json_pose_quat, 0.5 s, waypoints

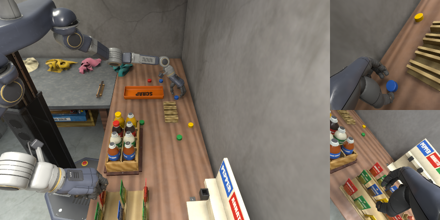R 390 -370 244, 0 -1 -100, 84 55 0, 37, tips 15 21 125, 23 73 125, 6 73 126, -10 40 66, -21 39 60. L 594 454 39, 0 0 -100, -97 26 0, 43, tips 15 -18 124, 24 -76 125, 7 -76 125, -10 -41 66, -22 -39 60. Base. Camera 636 -624 834, -8 75 -66, 99 14 4
{"right": {"position": [0.390, -0.370, 0.244], "rotation": [0.002, 0.477, 0.879, -0.003], "gripper": 0.037, "thumb": [0.015, 0.021, 0.125], "index": [0.023, 0.073, 0.125], "middle": [0.006, 0.073, 0.126], "ring": [-0.010, 0.040, 0.066], "little": [-0.021, 0.039, 0.060]}, "left": {"position": [0.594, 0.454, 0.039], "rotation": [0.001, -0.608, 0.794, 0.002], "gripper": 0.043, "thumb": [0.015, -0.018, 0.124], "index": [0.024, -0.076, 0.125], "middle": [0.007, -0.076, 0.125], "ring": [-0.010, -0.041, 0.066], "little": [-0.022, -0.039, 0.060]}, "base": [0.000, 0.000, 0.000]}

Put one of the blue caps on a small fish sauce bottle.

{"right": {"position": [0.390, -0.371, 0.244], "gripper": 0.038, "thumb": [0.015, 0.021, 0.124], "middle": [0.006, 0.074, 0.126]}, "left": {"position": [0.594, 0.455, 0.014], "gripper": 0.032, "thumb": [0.015, -0.023, 0.124], "index": [0.024, -0.071, 0.125], "middle": [0.007, -0.071, 0.125], "ring": [-0.010, -0.040, 0.065], "little": [-0.021, -0.039, 0.060]}}
